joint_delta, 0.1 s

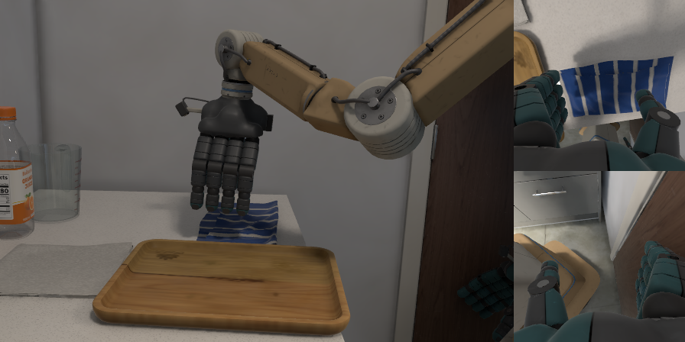R joints -24 8 65 80 -34 -15, 230 -226 621, 51 41 -75, 61 -80 -3, 156, tips 0 -96 181, 43 93 184, 14 93 184, -14 93 184, -43 93 184. L joints 29 30 83 29 -108 130, 559 397 996, 7 2 -100, 58 -82 2, 143, tips 0 86 181, 43 -82 184, 14 -82 184, -14 -82 184, -43 -82 184. Torso joints 672. Camera -154 1108 1245, 65 -73 -21, -74 -67 3

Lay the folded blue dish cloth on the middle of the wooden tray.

L489504525507495529491t500496500i500505500m500505500r500505500l500505500
